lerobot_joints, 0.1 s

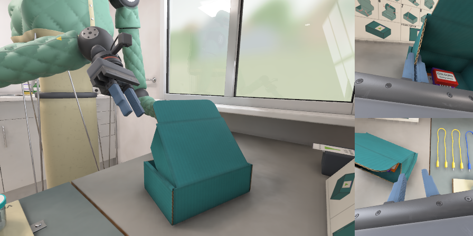R joints 15 26 -50 119 -2 -78 32, 641 -27 954, 66 11 -74, 35 -92 18, 33. L joints -9 13 -10 98 16 -5 -5, 719 217 845, 97 -21 -14, -21 -98 0, 2. Torso joints 923. Base. Camera 988 -217 1004, -72 68 -17, 68 73 2
{"right_j1.pos": 15.2, "right_j2.pos": 25.8, "right_j3.pos": -49.7, "right_j4.pos": 119.0, "right_j5.pos": -1.6, "right_j6.pos": -77.9, "right_j7.pos": 31.6, "right_grip.pos": 30, "left_j1.pos": -8.7, "left_j2.pos": 12.7, "left_j3.pos": -10.5, "left_j4.pos": 97.5, "left_j5.pos": 15.5, "left_j6.pos": -4.6, "left_j7.pos": -4.8, "left_grip.pos": 2, "t1.pos": 922.6, "forward.pos": 0.0, "left.pos": 0.0, "turn_left.pos": 0.0}

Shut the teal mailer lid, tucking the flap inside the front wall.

{"right_j1.pos": 20.5, "right_j2.pos": 27.1, "right_j3.pos": -49.8, "right_j4.pos": 117.8, "right_j5.pos": 9.3, "right_j6.pos": -79.5, "right_j7.pos": 23.3, "right_grip.pos": 37, "left_j1.pos": -8.7, "left_j2.pos": 12.7, "left_j3.pos": -10.5, "left_j4.pos": 97.5, "left_j5.pos": 15.5, "left_j6.pos": -4.3, "left_j7.pos": -4.8, "left_grip.pos": 0, "t1.pos": 922.6, "forward.pos": 0.1, "left.pos": -0.1, "turn_left.pos": 0.0}
